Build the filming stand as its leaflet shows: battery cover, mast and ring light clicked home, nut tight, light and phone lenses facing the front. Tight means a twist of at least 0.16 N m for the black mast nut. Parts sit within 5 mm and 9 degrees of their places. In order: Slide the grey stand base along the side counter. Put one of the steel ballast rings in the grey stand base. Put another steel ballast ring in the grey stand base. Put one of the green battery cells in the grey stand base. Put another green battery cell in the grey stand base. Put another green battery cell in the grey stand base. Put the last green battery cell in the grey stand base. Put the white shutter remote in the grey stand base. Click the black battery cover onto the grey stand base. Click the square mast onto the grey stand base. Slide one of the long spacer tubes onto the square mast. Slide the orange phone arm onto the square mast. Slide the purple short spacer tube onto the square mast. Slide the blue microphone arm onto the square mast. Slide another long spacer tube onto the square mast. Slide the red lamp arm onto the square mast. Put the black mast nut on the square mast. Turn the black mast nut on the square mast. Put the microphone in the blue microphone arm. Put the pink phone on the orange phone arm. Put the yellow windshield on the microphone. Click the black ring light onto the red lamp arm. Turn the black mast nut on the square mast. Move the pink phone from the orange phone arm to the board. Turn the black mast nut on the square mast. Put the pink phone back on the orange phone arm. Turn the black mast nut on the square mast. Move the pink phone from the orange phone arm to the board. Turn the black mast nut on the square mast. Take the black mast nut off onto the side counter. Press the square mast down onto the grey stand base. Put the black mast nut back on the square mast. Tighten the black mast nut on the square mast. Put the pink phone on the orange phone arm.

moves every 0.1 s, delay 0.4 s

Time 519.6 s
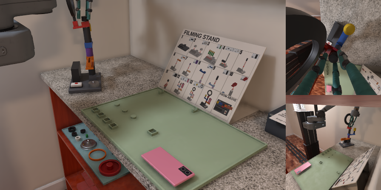C525 R432544554489598482529521594038e430463511

R500499499502550499500
R500500499502550498500
R500500500502548498500e500486477
R499499500502542499500
R500499499501532500485
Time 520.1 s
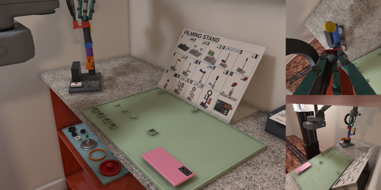C525 R432544554482598496587517547038e434456501

R500500500501518500500
hold
hold
hold
hold
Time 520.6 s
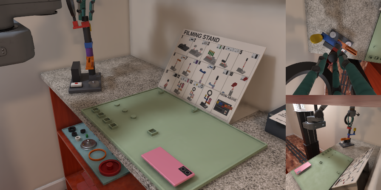C525 R432544553487599510598515484033e433450493

R500500500500499500500
R500500500499492500500
R500500500499483501500
R500500500499474501500
R500500500498466501500
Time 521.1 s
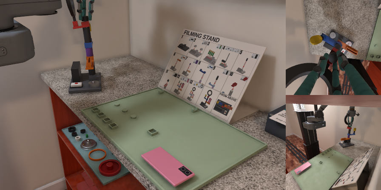C525 R432544553487599510598515484032e433450493

R500500501498459501500
R499500501498454502500
R499500501498452502500
R499500500498453502500
R499500500499457502500
